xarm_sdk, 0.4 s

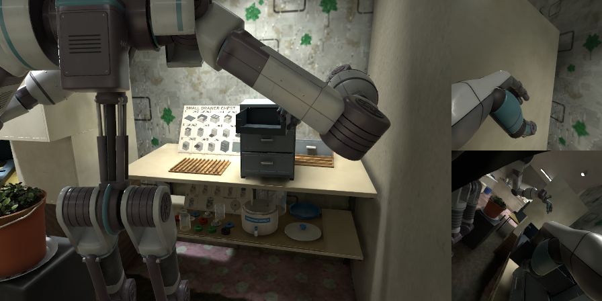R 340 -509 1027, 24 32 -91, 12 93 36, 0, tips 22 49 153, 29 67 154, 6 67 155. L 656 297 1217, 79 -11 -60, -47 -73 -49, 56, tips 22 -20 153, 30 -96 155, 6 -96 154. Base. Camera -828 -343 1253, 96 6 -27, 5 -100 -3
right.set_servo_cartesian([339.7, -509.2, 1027.2, 158.5, 10.6, 168.5])
right.set_gripper_position(0)
right.move_thumb(21.7, 49.0, 152.8)
right.move_index(28.6, 67.4, 154.2)
right.move_middle(6.3, 66.8, 154.6)
left.set_servo_cartesian([655.9, 297.3, 1216.7, -140.8, -38.8, -60.0])
left.set_gripper_position(399)
left.move_thumb(21.5, -19.9, 153.3)
left.move_index(30.1, -96.3, 154.8)
left.move_middle(5.6, -96.1, 154.1)
base.move(0.0, 0.0, 0.0)

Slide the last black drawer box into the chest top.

right.set_servo_cartesian([348.3, -515.6, 1027.6, 158.6, 10.7, 170.2])
right.move_thumb(22.7, 70.1, 144.8)
right.move_index(28.7, 53.5, 148.3)
right.move_middle(6.8, 57.2, 149.6)
left.set_servo_cartesian([655.9, 297.6, 1216.7, -140.8, -38.8, -60.0])
left.set_gripper_position(400)
left.move_thumb(21.8, -19.8, 153.5)
left.move_middle(5.4, -95.9, 154.9)
base.move(-0.1, 0.0, 0.0)
